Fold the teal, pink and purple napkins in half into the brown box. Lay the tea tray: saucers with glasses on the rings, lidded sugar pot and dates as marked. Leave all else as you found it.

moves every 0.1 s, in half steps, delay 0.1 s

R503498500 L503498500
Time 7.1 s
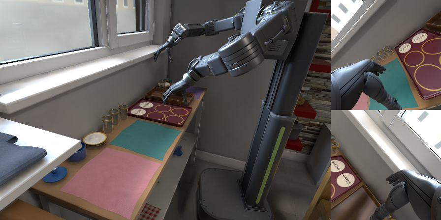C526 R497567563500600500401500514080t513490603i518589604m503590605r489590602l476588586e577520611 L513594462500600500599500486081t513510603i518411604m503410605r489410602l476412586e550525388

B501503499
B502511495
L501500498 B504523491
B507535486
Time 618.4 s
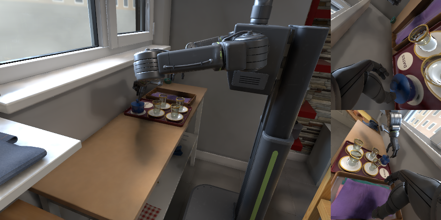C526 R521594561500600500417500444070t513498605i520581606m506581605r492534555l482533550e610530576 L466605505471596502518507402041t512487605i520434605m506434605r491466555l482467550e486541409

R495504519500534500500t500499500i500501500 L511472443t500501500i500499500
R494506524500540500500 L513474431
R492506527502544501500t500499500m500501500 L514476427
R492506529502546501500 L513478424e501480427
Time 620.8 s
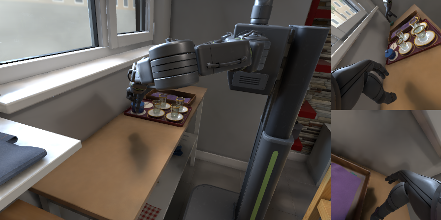C526 R512604590502600504436498577080t512492604i520587605m505588605r492534555l482533550e597536577 L470593439488599501523504403044t512489605i520432605m506433605r491466555l482467550e505527349

R490512535504550501500t500499500i500501500m500501500 L501496424500496490500
R491512534504550501500 L499496423500498490500
R490512533503550500500t501499500i500501500m500501500 L498496425500498490500
R490512533503548500500m500501500 L498496428500498490500
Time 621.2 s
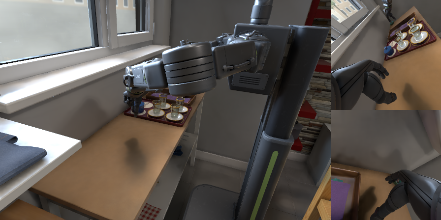C526 R511607596503600505458497591080t512491604i520588605m505588605r492534555l482533550e590538576 L470592428493600501524502403044t512489605i520432605m506433605r491466555l482467550e513527342

R491512531503546500500t500499500 L500496432500498490500
R493510525504538501500 L501498443500498490500
R495506519503528500500 L502498456
R497504510503518500500 L501498473
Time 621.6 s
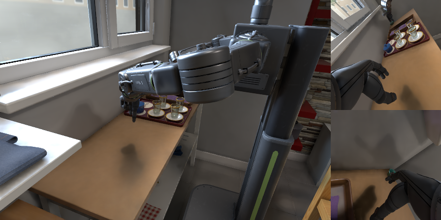C526 R509609600504600505482495598080t513490603i520588605m505589605r492534555l482533550e584540575 L470592417499600501526501403044t512489605i520432605m506433605r491466555l482467550e518527338

hold
R502500501
hold
hold
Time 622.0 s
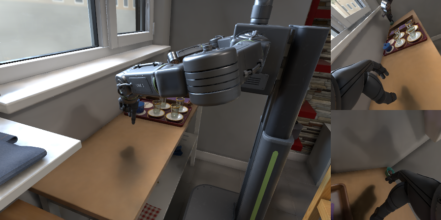C526 R509609601505600506486495599080t513490603i520588605m505589605r492534555l482533550e582541575 L470592415500600501526501403044t512489605i520432605m506433605r491466555l482467550e519527337

hold
hold
R501498498
L502500501
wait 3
B500499500
B500492500
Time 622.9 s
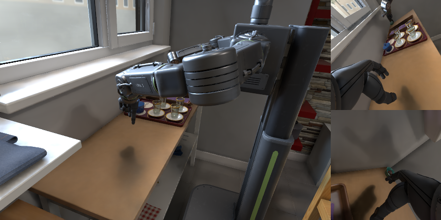C526 R509609601505600506486495599080t513490603i520588605m505589605r492534555l482533550e582541575 L470592416500600501526501403044t512489605i520432605m506433605r491466555l482467550e519527337

B501478499
L504496505 B502463499
B503451499
R505506509 B503445499
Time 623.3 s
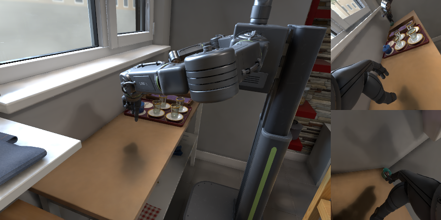C526 R513609614505600506486494599080t513490603i520588605m505589605r492534555l482533550e587541588 L474592428500600501526501403044t512489605i520432605m506433605r491466555l482467550e522527350

B503444498
B503449499
B502458499
B501472499
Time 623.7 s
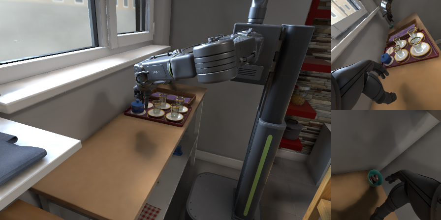C526 R520609636504600506487495599080t513490603i520588605m505589605r492534555l482533550e593541608 L480592451500600500525500403044t512489605i520432605m506433605r491466555l482467550e529527371

hold
hold
hold
hold
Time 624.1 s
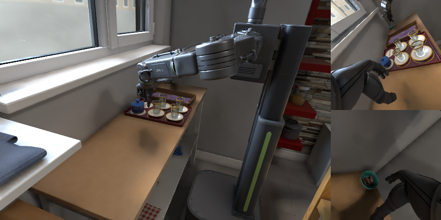C526 R520608637505600506487494599080t513490603i520588605m505589605r492534555l482533550e594541611 L481592452500600501525501403044t512489605i520432605m506433605r491466555l482467550e530527374

hold
hold
hold
hold
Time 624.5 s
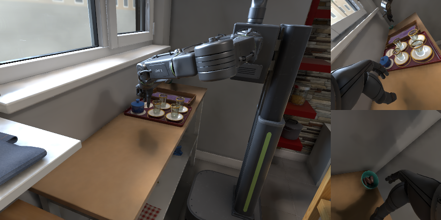C526 R521609638505600506487495599080t513490603i520588605m505589605r492534555l482533550e594541611 L481592453500600501525501403044t512489605i520432605m506433605r491466555l482467550e529527374

hold
hold
hold
hold
